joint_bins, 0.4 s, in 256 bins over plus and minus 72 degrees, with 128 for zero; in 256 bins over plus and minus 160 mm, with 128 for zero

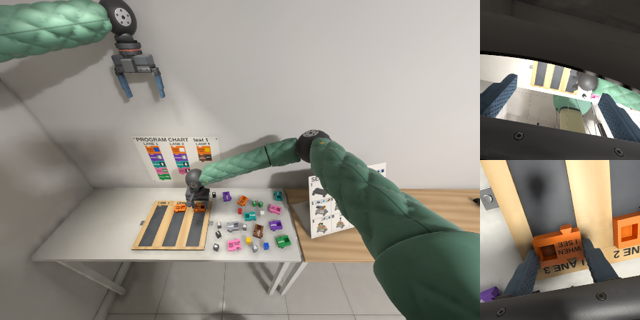R joints 82 5 -112 91 -100 64 90, 654 217 32, 0 6 -100, 0 100 6, 57. L joints 121 55 -104 100 109 -98 44, 756 352 575, 0 0 -100, 0 -100 0, 110. Torso joints 750. Camera 152 6 759, 77 0 -63, 0 -100 0

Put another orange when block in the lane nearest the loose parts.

128 126 127 126 129 131 127 110 128 128 128 128 128 128 128 255 128
